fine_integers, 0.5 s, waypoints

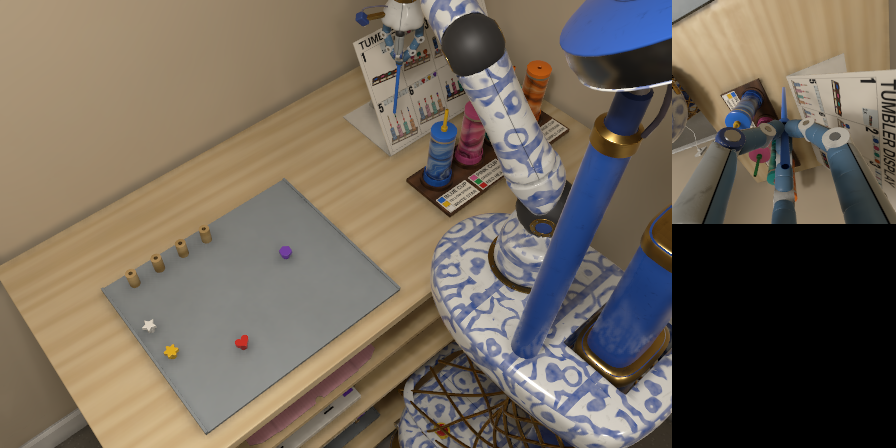R 528 -76 1171, 1 0 -100, 61 -79 0, 1, tips 0 -8 146, 8 5 145, -7 4 146. Base. Camera -294 767 2084, 48 -38 -79, -64 -77 -2
52825,-7564,117133,29704,10155,100,133,0,-843,14564,830,506,14540,-669,408,14610,0,0,0

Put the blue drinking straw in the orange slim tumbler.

46770,-25133,120228,29693,10151,94,2101,0,1168,13262,-1765,-1047,12439,2036,-1160,12385,1,32,0
